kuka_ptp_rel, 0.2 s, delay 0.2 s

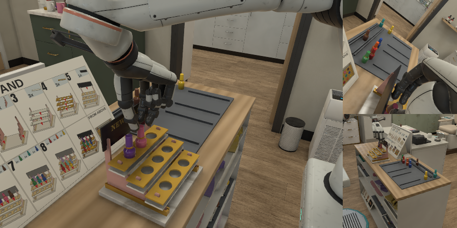R joints -33 31 70 -75 128 82, 595 205 183, 0 -1 -100, -9 -100 1, 19, tips 21 46 177, 34 86 178, 9 86 178, -14 59 83, -31 57 76. Torso joints 450. Base. Camera 299 673 509, 36 -79 -49, -90 -44 4

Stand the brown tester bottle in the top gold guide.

PTP_REL {A1 2.35, A2 -1.78, A3 -0.33, A4 -0.73, A5 -2.12, A6 -4.61}
GRIP(21.2)
SET_ring({ring_x 0.2, ring_y -0.7, ring_z 2.3})
SET_little({little_x 0.8, little_y 0.1, little_z 1.3})
